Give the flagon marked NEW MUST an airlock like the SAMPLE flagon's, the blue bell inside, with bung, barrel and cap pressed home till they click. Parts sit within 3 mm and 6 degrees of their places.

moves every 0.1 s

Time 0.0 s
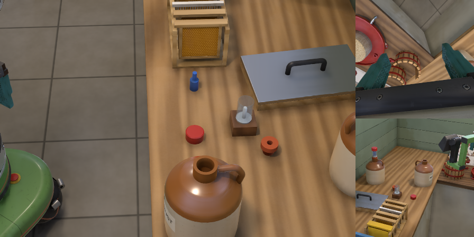C547 R419686418500600500553500585094e343666428

hold
R508503504e501492501
R520509510e506478502
R532516517e511466503
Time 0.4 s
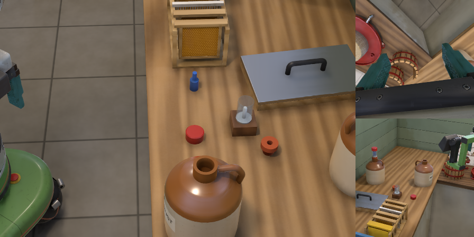C547 R425689421500600500553500585094e344662428

R540520521e520462501
R545522523e531474494
R546523524e540489487
R547523525e545503482
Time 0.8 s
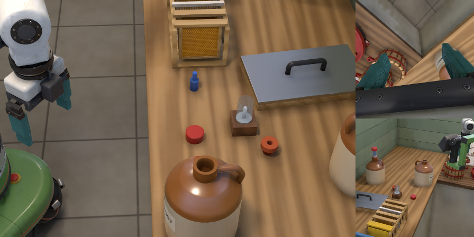C547 R441697428499600500553500585094e357651425

R547523525e549510481
R547523524e551511484
R547523524500500499470e552508489
R547523524e553506493
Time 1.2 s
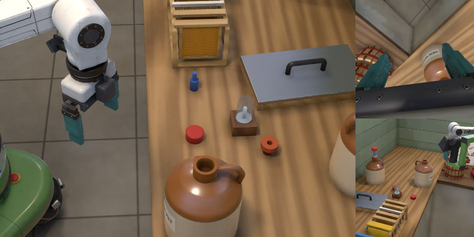C547 R464708439500600500553500585094e378654418

R546523525
R546523524
R547523524
R547522524
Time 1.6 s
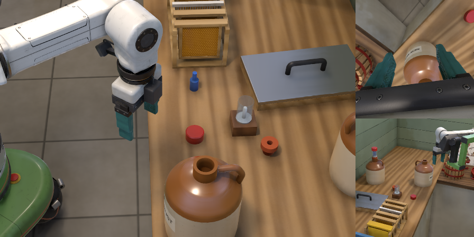C547 R484718448500600500553500585070e401658416

R547523525e553512509
R547523524e552511513
R547523524
R547523524
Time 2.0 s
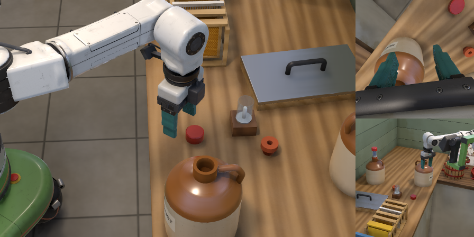C547 R502727457500600500553500585064e424664421

R547522524
R547522524e548516525
R547522524e545513528
R547522524
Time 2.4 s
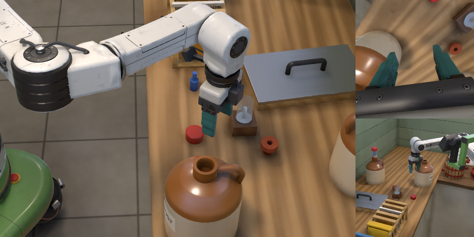C547 R525738467500600500553500585064e445670430

R547521524
R548520525
R548520525
R546520524e536516546
